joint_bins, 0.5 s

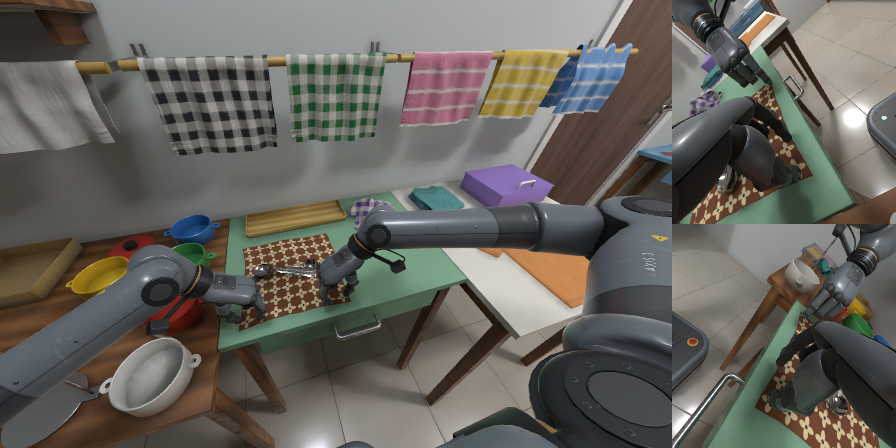R joints 58 80 -68 128 108 -47 -42, 437 -122 819, -1 2 -100, -1 100 2, 19, tips 17 21 124, 26 70 125, 6 44 75, -13 40 67. L joints 32 60 -39 126 87 -66 -32, 448 90 816, 1 -1 -100, -1 100 -1, 20, tips 17 -22 124, 26 -71 125, 6 -44 75, -13 -40 66. Torso joints 555. Base. Head -17 40. Camera 132 -25 1319, 73 -23 -64, -30 -95 0

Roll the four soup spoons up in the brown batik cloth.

128 128 128 128 128 128 128 52 128 124 129 129 132 129 128 128 129 128 128 128 129 128 128 128 129 127 127 52 127 131 128 128 126 129 128 128 128 128 128 129 128 128 128 128 128 128
